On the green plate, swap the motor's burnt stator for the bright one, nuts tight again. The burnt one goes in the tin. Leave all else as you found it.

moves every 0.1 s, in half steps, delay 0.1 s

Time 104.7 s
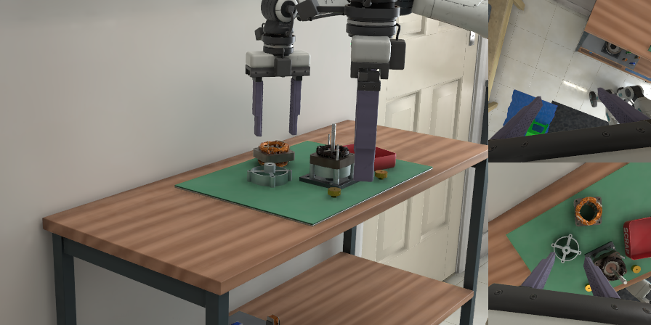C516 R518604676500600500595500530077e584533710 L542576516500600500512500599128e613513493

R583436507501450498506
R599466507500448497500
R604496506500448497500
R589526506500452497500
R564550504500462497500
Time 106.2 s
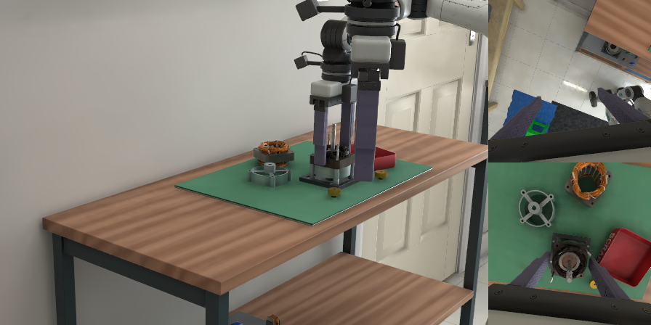C516 R549621678500600500562500579088e599538732 L542576517500600500512500599128e613513493

R500502500500500500460
R500500500500500500460
R500498500500500500460
R500498500500500500490
R500498500500500500490
R500498500500500500490
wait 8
R500488500
R500478500
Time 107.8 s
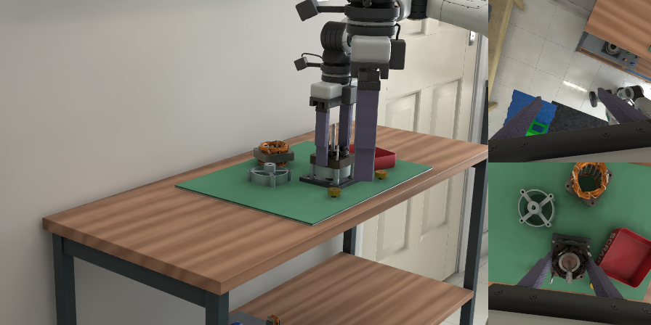C516 R549621678500600500562500579075e598538732 L542576517500600500512500599128e613513493

R500462500
R500450500
R500436500
R500432500e510470501
R500432500e508468496
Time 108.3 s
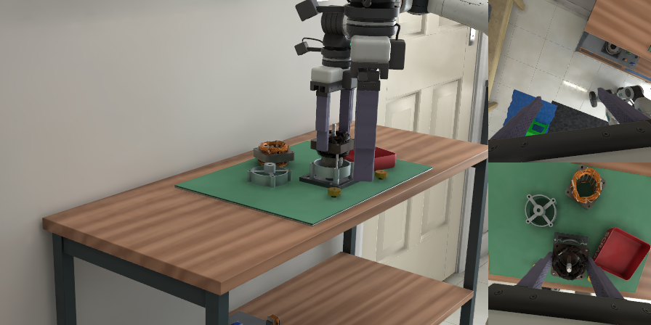C516 R548611678500600500562500579075e600534732 L542576517500600500512500599128e613513493

R498434499e507470495
R498434499e507472495
R502436501
R510444513
R521460531
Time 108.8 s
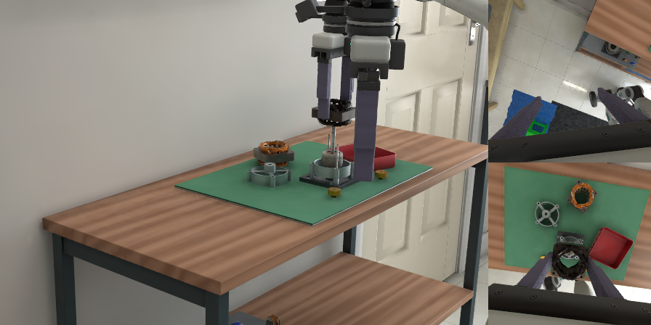C516 R549594678500600500562500579075e602527731 L542576517500600500512500599128e613513493

R538482555
R549500572
R552518578
R552534575e572530548
R549552569e572534542
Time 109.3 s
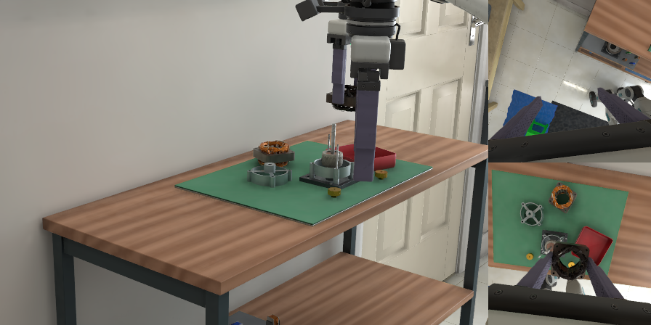C516 R558591694499600500562500579075e616530742 L542576517500600500512500599128e613513493

R542562562
R531568544
R520568529
R511550515
R505530504
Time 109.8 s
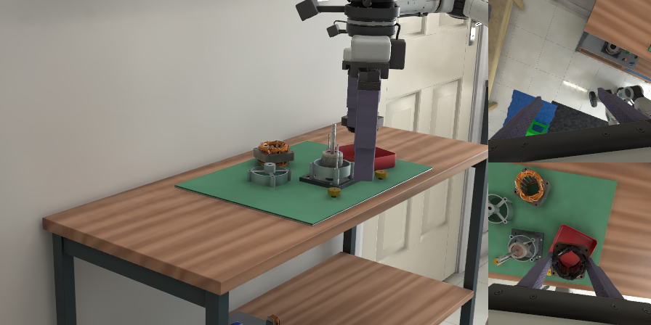C516 R568609708500600500562500579075e630540750 L542576517500600500512500599128e613513493

R500512500
hold
hold
hold
R500502500
R500510500
